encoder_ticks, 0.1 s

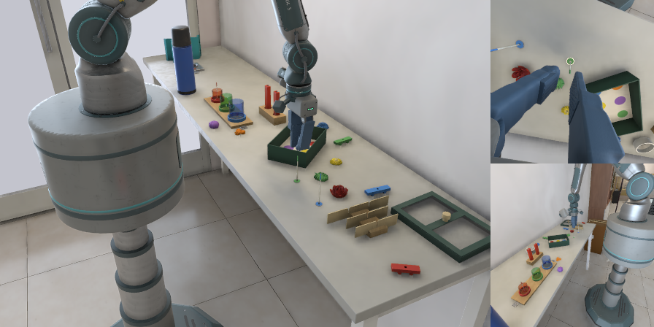R joints 10 45 119 2 16 -17, 485 -77 123, 0 1 -100, -10 100 1, 20. Torso joints 377. Base. Camera 35 -1042 685, 25 82 -51, 95 -32 -4
2159,2556,3402,2066,2232,1855,20,377,0,0,2048

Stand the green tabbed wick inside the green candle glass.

2160,2560,3400,2052,2228,1868,20,377,0,0,2048
